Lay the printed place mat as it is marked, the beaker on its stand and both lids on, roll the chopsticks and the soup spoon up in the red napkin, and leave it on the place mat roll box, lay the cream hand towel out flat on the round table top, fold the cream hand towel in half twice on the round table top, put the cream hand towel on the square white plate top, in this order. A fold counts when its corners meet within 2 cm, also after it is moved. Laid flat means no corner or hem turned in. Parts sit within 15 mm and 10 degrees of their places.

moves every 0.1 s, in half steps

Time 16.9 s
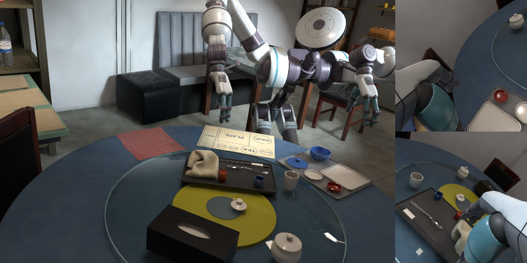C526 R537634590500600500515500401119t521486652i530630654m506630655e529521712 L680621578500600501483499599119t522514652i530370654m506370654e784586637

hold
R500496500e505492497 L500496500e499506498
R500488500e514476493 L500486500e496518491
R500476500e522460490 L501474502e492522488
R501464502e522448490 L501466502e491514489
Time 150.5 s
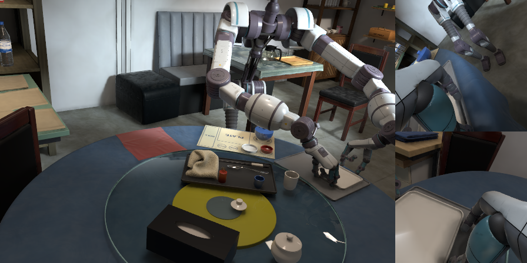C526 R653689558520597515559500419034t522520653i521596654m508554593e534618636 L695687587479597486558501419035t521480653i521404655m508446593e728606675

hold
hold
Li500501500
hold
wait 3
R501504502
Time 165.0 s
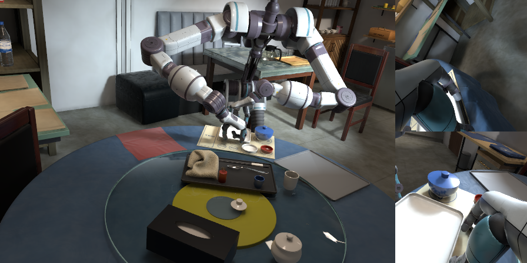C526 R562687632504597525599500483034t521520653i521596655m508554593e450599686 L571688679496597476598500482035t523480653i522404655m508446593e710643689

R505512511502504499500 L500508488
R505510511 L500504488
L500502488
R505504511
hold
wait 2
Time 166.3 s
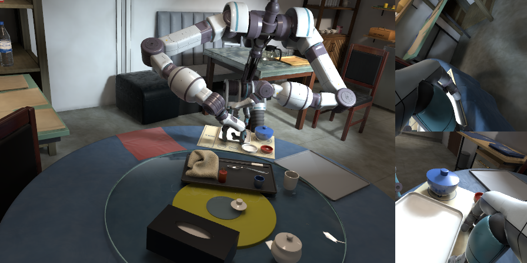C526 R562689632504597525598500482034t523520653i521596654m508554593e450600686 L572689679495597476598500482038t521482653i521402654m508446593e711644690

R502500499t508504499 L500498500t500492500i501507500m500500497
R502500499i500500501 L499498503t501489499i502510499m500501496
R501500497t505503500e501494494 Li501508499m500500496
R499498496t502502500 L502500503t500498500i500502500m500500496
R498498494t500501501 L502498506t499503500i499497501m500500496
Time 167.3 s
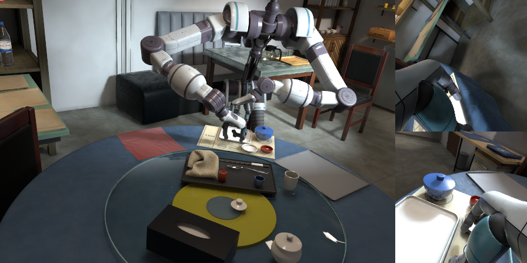C526 R561683630505597525598500481034t522520653i522596655m508554593e450597685 L572683681495597474598500481034t521479653i522404654m509446593e711643689

R501480497 L499480503
hold
hold
hold
R499490498 L502492499
R498478494 L504482499
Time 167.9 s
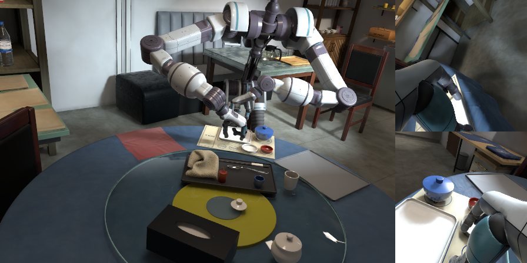C526 R561681630505597526598500481034t521520653i522596655m508554593e449596685 L572681682495597475598500481034t521480653i522404654m509446593e711642688

R497460488 L508468502
R495448484 L511458502
R492438481 L513448501
R494440480 L516442502
R495452484 L514444503
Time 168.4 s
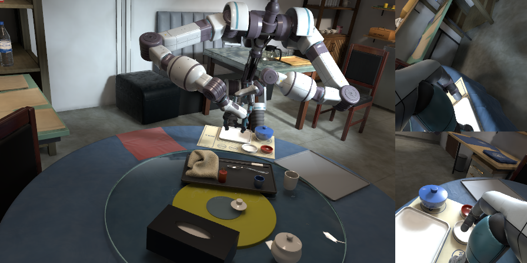C526 R560668626505597525598500481034t521520653i522596655m508554593e448592685 L575670682495597474598500481034t521480653i522404654m509446593e713638685

R498470489 L513450501
R499486496 L508464502
Re499492496 L506474498
R500500500 L503488501e503490493
Le502492496
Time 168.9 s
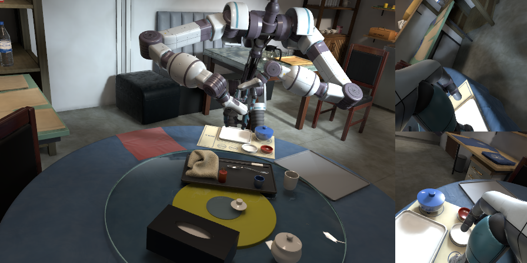C526 R560664624505597525598500481034t521520653i522596655m508554593e448590684 L577662682495597475598500481034t521480653i522404654m509446593e714634682

hold
hold
hold
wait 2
R499498498
hold
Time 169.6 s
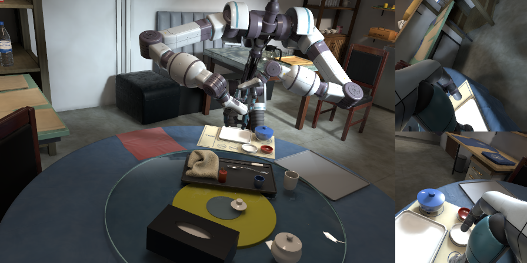C526 R560664624505597525598500481034t521520653i522596655m508554593e448590684 L577662682495597475598500481034t521480653i522404654m509446593e714633682

hold
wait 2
Lt500504501i500495501m500500505
Lt500514502i502486502m499496524
Lt500523501i505474500m497471550
Lt501524499i506474498m497434553
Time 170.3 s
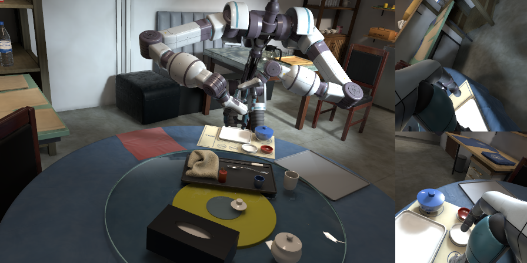C526 R560664624505597525598500481034t521520653i522596655m508554593e448590684 L577662682495597474598500481059t521493655i524388656m507440622e714633682

Lt500520497i506483497m499438533
Li504492498m500460509
Lm500480500
hold
Lt500501500
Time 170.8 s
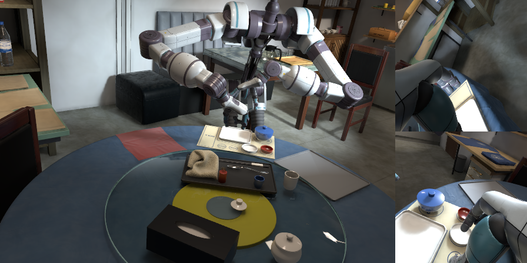C526 R560664624505597525598500481034t521520653i522596655m508554593e448590684 L577662682495597474598500481119t521513652i530370653m505371655e714633682

hold
hold
Rt500499500
Rt500495501i500506501m500501506
Rt500485501i503517501m499508529
Rt500477501i505525500m498537553
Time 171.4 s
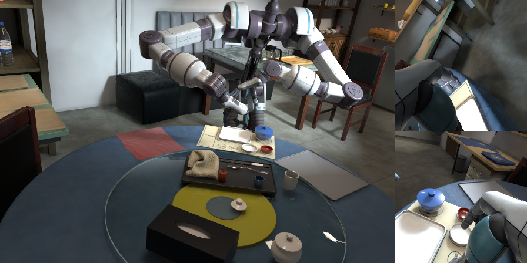C526 R560664624505597525598500481052t521510655i524609656m507557614e448590684 L577662682495597474598500481119t521514652i530370653m505370655e714633682

Rt500476499i504524498m499564551
Rt500481497i503514498m499559529
Ri504507498m499535506
Rm499519500
hold
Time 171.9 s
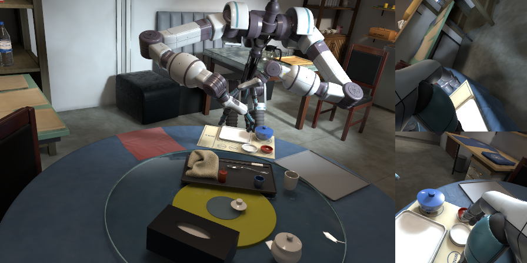C526 R560664624505597525598500481118t521487652i530625655m506627655e448590684 L577662682495597474598500481119t521514652i530370653m505370655e714633682

hold
hold
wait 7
R499498491500504500500i500503499m500499500 L508500490501496502500t500495501i500503501
R496498479498510501500t500503501i500499500m500496500 L518498481501490502500t500491502i500509502m500504500
R492496458498520504500t500507502i500496500m500492500 L537496462504480502500t500489501i500512501m500507500
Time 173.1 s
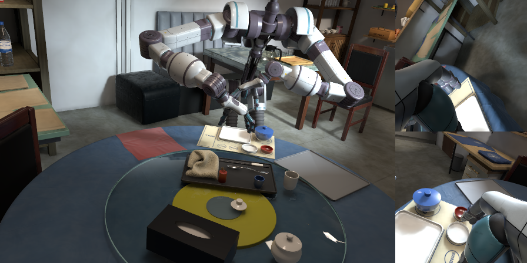C526 R559664621506597525597500477115t521488652i530621656m506628655e448590684 L579661680496597475599501485112t521507653i530377655m505372655e716633683

R489496443496528505500t500510501i500494499m500490500 L549494447505472504500t500489500i500512500m500510500
R486494431496532505500t500511500i500497498m500490500 L558494436505466504500t500490500i500510500m500511500
R485496429494534506500t500510500m500490500 L562494433505466504500t500495500i500504500m500511500
R484494424494536506500t500509500i500497499m500489500 L565492431505466504500t500496500i500505500m500511500
R485494426494536506500t500510500i500493500m500489500 L564492430505464504500t500496500m500505500
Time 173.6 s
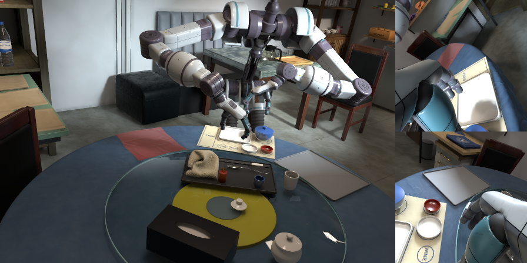C526 R556662603507598520586504450087t521504654i530614655m506611655e449590682 L595659664499598479599504514085t521495653i530390655m506389655e729629693

R484494424494536506500t500510500i500490500m500489500 L564494430504464502500t500499500i500499500m501500500e544480531
R484494427494536506500t500510500i500489500m500489500 L563494432504464502500t500494500i500503500m500501500
R484494427494534506500t500509500i500490500m500495500e510496482 L563492432505464504500t500499500i500501500
R485494426494534506500t500507500i500496500m500495500e512496478 L562492433505464504500t500497500i500502500
R486494423493536507500t500502500i500495500 L562494431504466502500t500501500m500501500
